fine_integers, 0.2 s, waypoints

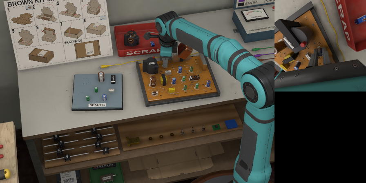R 621 218 841, 0 0 -100, 97 -24 0, 14. Camera -687 559 2287, 62 -10 -77, -16 -99 1
62124,21831,84135,24699,19384,1,1437

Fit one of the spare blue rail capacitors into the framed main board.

62083,21831,83607,24698,19384,-19,33
